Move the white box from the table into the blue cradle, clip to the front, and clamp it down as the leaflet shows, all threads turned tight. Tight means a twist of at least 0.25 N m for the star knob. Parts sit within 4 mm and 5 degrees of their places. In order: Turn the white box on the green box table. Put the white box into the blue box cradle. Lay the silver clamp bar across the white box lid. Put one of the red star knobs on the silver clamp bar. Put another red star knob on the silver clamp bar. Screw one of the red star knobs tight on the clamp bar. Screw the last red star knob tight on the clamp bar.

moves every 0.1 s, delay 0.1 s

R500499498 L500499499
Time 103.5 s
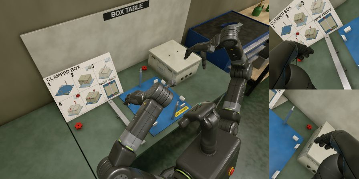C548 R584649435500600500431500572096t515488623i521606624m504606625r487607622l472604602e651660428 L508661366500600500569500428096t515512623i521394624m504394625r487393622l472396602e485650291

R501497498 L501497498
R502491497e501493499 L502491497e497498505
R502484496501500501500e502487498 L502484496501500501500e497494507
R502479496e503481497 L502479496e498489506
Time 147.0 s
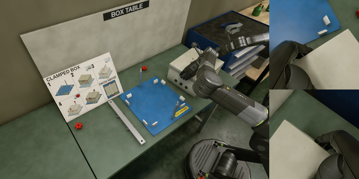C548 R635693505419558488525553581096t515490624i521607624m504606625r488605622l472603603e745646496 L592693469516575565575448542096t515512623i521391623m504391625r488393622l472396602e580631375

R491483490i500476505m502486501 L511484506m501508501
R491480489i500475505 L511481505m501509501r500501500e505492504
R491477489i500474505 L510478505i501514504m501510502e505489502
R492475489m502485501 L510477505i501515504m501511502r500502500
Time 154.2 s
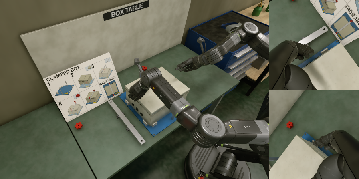C548 R568671448417556496532553579096t515490624i521599626m504604625r488604622l472603603e662628475 L510675409526573563580447528096t515512623i521394624m504394626r488393622l472396602e567636324

B508511500
B515520500
B522529499
B528537499
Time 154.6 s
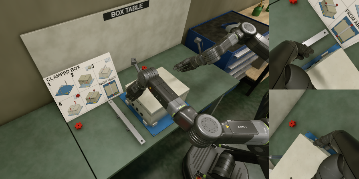C548 R560671447417556496532553579096t515490624i521599626m504604625r488604622l472603603e652628473 L501675408526573563580447528096t515512623i521394624m504394626r488393622l472396602e557636322

B532543499
B536547500
B539551500
B539552499
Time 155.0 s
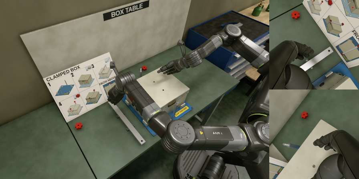C548 R531671439417556496532553579096t515490624i521599626m504604625r488604622l472603603e628628467 L472676401526573563580447528096t515512623i521394624m504394626r488393622l472396602e532636316

B539552499
B539552499
B536548499
B533543499
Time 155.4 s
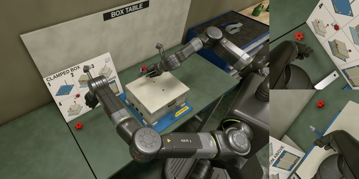C548 R504671433417556497533553579096t515490624i521599626m504604625r488604622l472603603e601628460 L445676394527573563580447528096t515512623i521394624m504394626r488393622l472396602e505636309

L503498501 B528537500
B523530500
B517522500
B510513500
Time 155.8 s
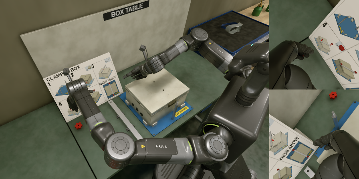C548 R491671430417556497533553578096t515490624i521599626m504604625r488604622l472603603e585628457 L432676392527573563580447528096t515512623i521394624m504394626r488393622l472396602e489635305

hold
hold
B500500500
hold
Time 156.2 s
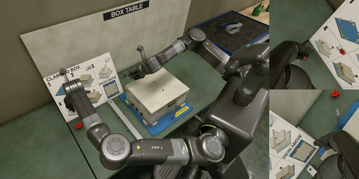C548 R491671430417556497532553578096t515490624i521599626m504604625r488604622l472603603e584628456 L432675391526573563580447528096t515512623i521394624m504394626r488393622l472396602e487635305

Li501500500m501500500r500512501l500503502
Li502500500m502500500r500541494l501524507
Li502500500r502562467l506556494
Li502500500r503549450l507560465
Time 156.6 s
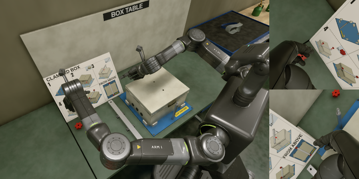C548 R489671429417556497533553579096t515490624i521599626m504604625r488604622l472603603e583628456 L430676391527573563580447528096t515512623i523394624m505394626r488439612l474427609e487636305

Lm501500500r502522457l504533454
Ll501508467
Ll500500490
Lt500499500i500503501m500501499r500499496l501500495
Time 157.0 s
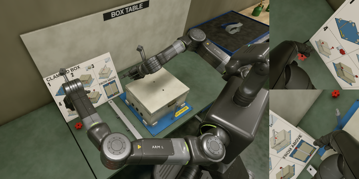C548 R490671430417556497533553578096t515490624i521599626m504604625r488604622l472603603e583628456 L430675391527573563580447528096t515512623i524394624m506394626r490461569l478462563e487636305

R506499502500498499500 L503493500500502500500t500494501i500510501m500506499
R512498505500495498500 L505486500499504500500t500489501i500515501m500512500
R520497509501490496500 L511488501497513502500t500485501i500512500m500513500
R527498511502486494500 L518498503494525503500t500487500i500510500m500513500
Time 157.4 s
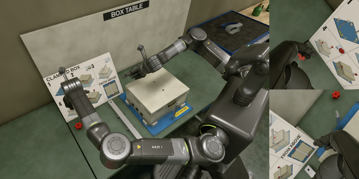C548 R494671431419559491529551581096t515490624i521599626m504604625r488604622l472603603e587628460 L432672391531574559582448522078t515501624i524409625m506406625r490460566l479461560e487635306

R530498512502484493500 L522508503493532504500t500494500i500505500m500506500
R530498513503484493500 L523513503493534505500t500495500i500504500m500505500
R529498512503484493500 L524515502494534507500t500494500i500501500m500502500r500500499e499505502
R529498511504484493500 L524515502495534507500t500499500m500501500e499505502
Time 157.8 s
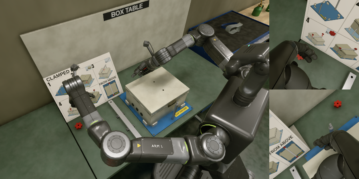C548 R506671436429567477514546588096t515490624i521599626m504604625r488604622l472603603e600627468 L442678391548582532588455486062t515491624i524415625m506414625r490460566l479461559e486637307

R530498511504483493500 L525515501496534508500t500497500i500502500m500502500e499505500
R529498512505483494500 L525515502497534508500t500501500i500501500
R529498512505484495500 L525515502498534508500
R529499512506484495500 L526516502499534508500t500501500
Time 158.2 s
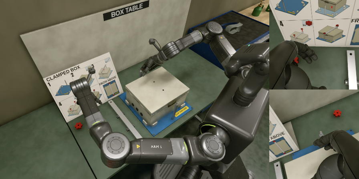C548 R518671440443574466496539592096t515490624i521599626m504604625r488604622l472603603e614627474 L452685391547588504576462447060t515491624i524416625m506415625r490460566l479461559e486640307

R528498511506484495500 L526515502501533509500
R529498511507484495500 L526515501502534509500
R529498510507484496500 L526515500502534508500e500507495
R528498510507483497500 L526515500503533507500e500508495
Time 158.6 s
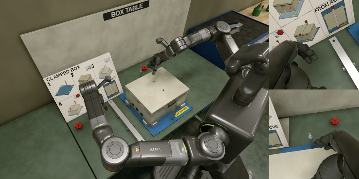C548 R530671445456581462477531592096t515490624i521599626m504604625r488604622l472603603e627629477 L461692391533593486546471416060t515491624i524416625m506415625r490460566l479461559e486644305

R528498510507483498500 L526515500505533507500e500509494
R528499511508484498500 L526516500506534507500
R528498510508484499500 L525515499506534506500
R528499509508484499500 L525516498506534505500
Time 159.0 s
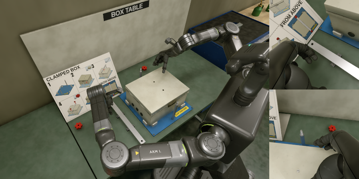C548 R542671449467587462456522587096t515490624i521599626m504604625r488604622l472603603e641631479 L471699391515597481503481402060t515491624i524416625m506415625r490460566l479461559e486648302

R528499509508483499500 L525515498508534504500
R527499509508483500500 L524515498508534503500
R528499509508484501500 L523516498508534502500e500513502
R528499509507484501500 L524517498508534501500e500512503
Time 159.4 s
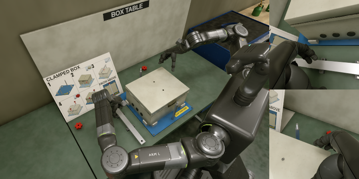C548 R553671453476591466436512576096t515490624i521599626m504604625r488604622l472603603e655636478 L480706391502599488457490410060t515491624i524416625m506415625r490460566l479461559e486654302

R528498509507483502500 L524519497509534499500
R527498509507483503500 L523521497509533498500
R523499507507486503500 L516522498506525499500
R519499506505489502500 L509522499503515500500
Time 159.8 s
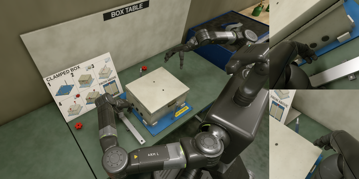C548 R564671458480593470421502561096t515490624i521599626m504604625r488604622l472603603e670642474 L489715390500600499422499437060t515491624i524416625m506415625r490460566l479461559e486661304

R511499503503493501500 L503516499
hold
hold
L500499499
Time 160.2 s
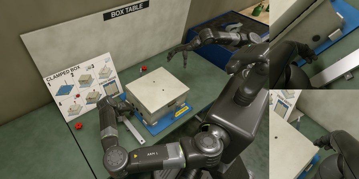C548 R567671459481594471417500556096t515490624i521599626m504604625r488604622l472603603e673643473 L490719390500600500419500441060t515491624i524416625m506415625r490460566l479461559e487663305

hold
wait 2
R500499498 L499499499
R499500498 L499500498
hold
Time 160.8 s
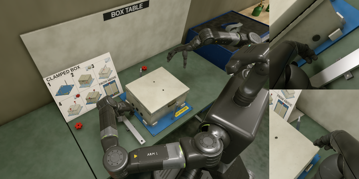C548 R567671458481594471417500556096t515490624i521599626m504604625r488604622l472603603e673643473 L490719390500600500419500441060t515491624i524416625m506415625r490460566l479461559e487663305

hold
R501499499
hold
L500500500t500497500i500503500m500503500
L500503500t500495500i500505500m500505500
L500507500i500505500m500505500
L500511499t500496500i500505500m500505500
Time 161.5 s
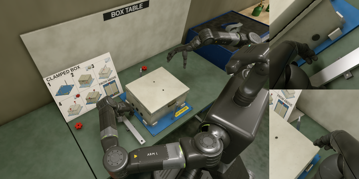C548 R567671458481594471417500556096t515490624i521599626m504604625r488604622l472603603e673643473 L490720390500600500419500441053t515488624i524420625m506419625r490460566l479461559e487664305

L500514499t500496500i500505500m500505500
L500512499t500496500i500505500m500505500e501504501
L500508500t500496500i500505500m500505500e500501502
L500503500501501500500t500496500i500505500m500505500e500499501
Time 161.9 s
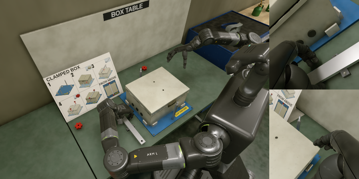C548 R567671458481594471417500556096t515490624i521599626m504604625r488604622l472603603e673643473 L489725390500600500419500441042t515483624i524426626m506425625r490460566l479461559e487666306

Lt499496500i500505500m500505500
L500499499500500500500t499496500i500505500m500505500
Lt500495500i500505500m500505500
Lt500495500i500506500m500505500
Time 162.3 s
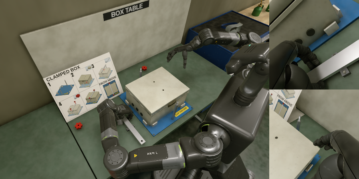C548 R567671458481594471417500556096t515490624i521599626m504604625r488604622l472603603e673643473 L489726390500600500419500441032t515479625i524432626m506432625r490460566l479461559e487666306

Lt501500500i500506500m500505500
Lt500501500i500501500m500505500
Lt501490498i499505499m500503499
Lt502474493i498511496m500508496r500499498l500499498
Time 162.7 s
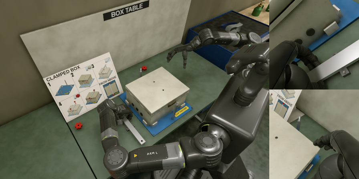C548 R567671458481594471417500556096t515490624i521599626m504604625r488604622l472603603e673643473 L489726390500600500419500441028t515479625i524436626m506436626r490460566l479461559e487666306

Lt504463487i498517494m499514493r500500497
Lt504462485i497518493m499515492r500500497l501500497
Lt504462485i497519493m499517492r500500497l501500498
Lr500500497l501501498
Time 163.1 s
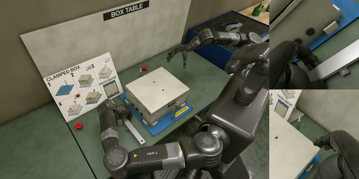C548 R567671458481594471417500556096t515490624i521599626m504604625r488604622l472603603e673643473 L489726390500600500419500441024t515475624i523437626m506436625r490460563l479460556e487666306

hold
hold
Ll501501499
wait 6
L501494500
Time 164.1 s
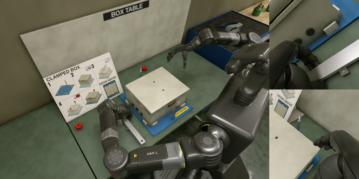C548 R567671458481594471417500556096t515490624i521599626m504604625r488604622l472603603e673643473 L489726390500600500419500441024t515475624i523437626m506437625r490460560l480462554e487666306

L501487500
L500474500
L500463499
L501453499
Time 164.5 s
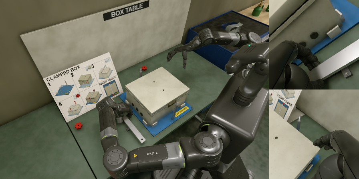C548 R567671458481594471417500556096t515490624i521599626m504604625r488604622l472603603e673643473 L489715390500600500419500441024t515475624i523437626m506436625r490460560l480462554e487662305

L501449499e498480497
L501448499e498477499
L500447500e498476503
L502447501e499479503
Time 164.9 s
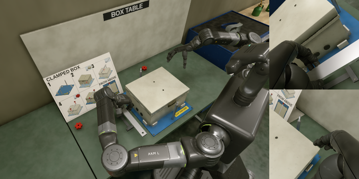C548 R567671458481594471417500556096t515490624i521599626m504604625r488604622l472603603e673643473 L489697390500600500419500441024t515475624i523437626m506436625r490460560l480462554e486654305

L506448503e499480507
L515454510e499482513
Re500497500 L526462519e499483520
L536477527e500489525
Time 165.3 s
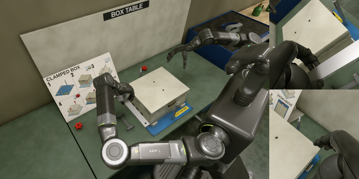C548 R567671458481594471417500556096t515490624i521599626m504604625r488604622l472603603e673643473 L497677396500600500419500441024t515475624i523437626m506436625r490460560l480462554e485646310

L541489531e501491526
L542498532e502494529
L543498533e503496532
L543498532e504497532
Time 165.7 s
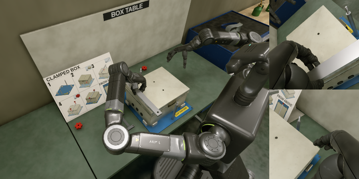C548 R567671459481594471417500556096t515490624i521599626m504604625r488604622l472603603e673642473 L512676408500600500419500442024t515475624i523437626m506436625r490460560l480462554e486643322

L542499531e506496534
L540499530e508493533
L539501528
L534503525
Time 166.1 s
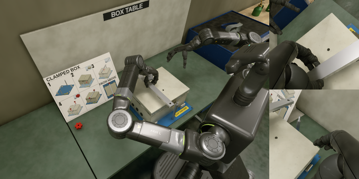C548 R567671459481594471417500556096t515490624i521599626m504604625r488604622l472603603e673642473 L529677422500600499419500442024t515475624i523437626m506436625r490460560l480462554e489641336

L529503521
L521502515
L514500508
L506499503
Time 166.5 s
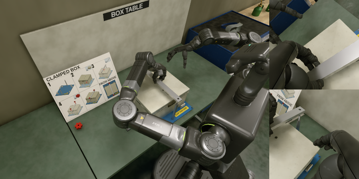C548 R567671459481594471417500556096t515490624i521599626m504604625r488604622l472603603e673642473 L539679429500600500419500441024t515475624i523437626m506436625r490460560l480462554e492642345

hold
hold
L500498498
hold
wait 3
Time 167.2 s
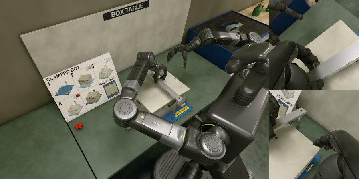C548 R567671459481594471417500556096t515490624i521599626m504604625r488604622l472603603e673642473 L539679429500600500419500441024t515475624i523437626m506436625r490460560l480462554e492642345

hold
L501501498
L502503498
L502504499e501498502
L501502499
L501501499
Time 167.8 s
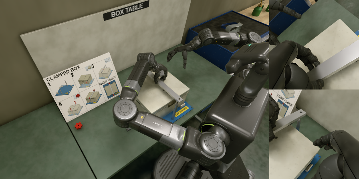C548 R567671459481594471417500556096t515490624i521599626m504604625r488604622l472603603e673642473 L539681429500600500419500441024t515475624i523437626m506436625r490460560l480462554e492642345

L500503498
L500503498
L500503498
hold
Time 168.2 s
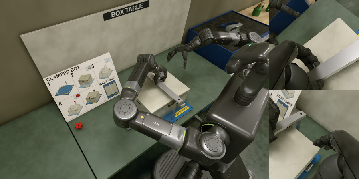C548 R567671459481594471417500556096t515490624i521599626m504604625r488604622l472603603e673642473 L539682429500600500419500441024t515475624i523437626m506436625r490460560l480462554e492643345

L500501499
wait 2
L499501499
L497502499
L496502497
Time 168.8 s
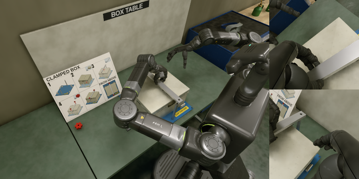C548 R567671458481594471417500556096t515490624i521599626m504604625r488604622l472603603e673642473 L539682429500600500419500442024t515475624i524436626m506436625r490460560l480462554e492643345

L496502496
L498502496
L501500498
L502498499
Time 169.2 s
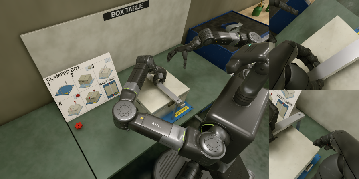C548 R567671459481594471417500556096t515490624i521599626m504604625r488604622l472603603e673642473 L538684429500600500419500441024t515475624i524436626m506436625r490460560l480462554e492644344

L502498500
L500498500
L498498500
L499498499
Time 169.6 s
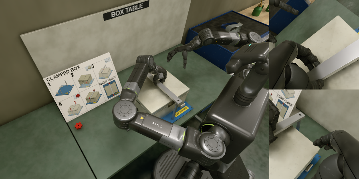C548 R567671459481594471417500556096t515490624i521599626m504604625r488604622l472603603e673642473 L538684429500600500419500441024t515475624i524436626m506436625r490460560l480462554e492644345

L500498498
L500498498500500500500
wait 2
L501503498
L501508498
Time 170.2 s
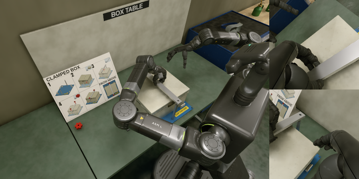C548 R567671459481594471417500556096t515490624i521599626m504604625r488604622l472603603e673642473 L538685429500600500419500442024t515475624i524436626m506436625r490460560l480462554e492644345

L500510498
L500508498
L500506498
L500503499
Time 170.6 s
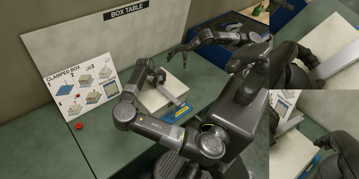C548 R567671459481594471417500556096t515490624i521599626m504604625r488604622l472603603e673642473 L538689429500600500419500441024t515475624i524436626m506436625r490460560l480462554e492647344

L500500499
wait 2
L501500498t502480494i499510497m500509496l500501500
Lt500501500i500501500m500501500l500500501
Li500499500m500499500l500499500
L500499498t500501500i500498500m500498500l500499500
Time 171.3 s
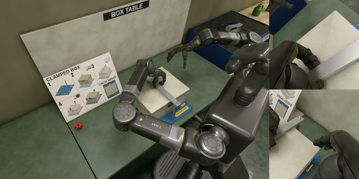C548 R567671459481594471417500556096t515490624i521599626m504604625r488604622l472603603e673642473 L538689429500600500419500441027t514478625i524436626m506435625r490460560l479462555e492647344

Lt500501500i500498500m500498500
Lt500502500i500497500m500497500
Lt501506500i500491500m500492500r500500502l501500502
Lt501506500i500489500m500490500
Lm500492500r500500502l500500502
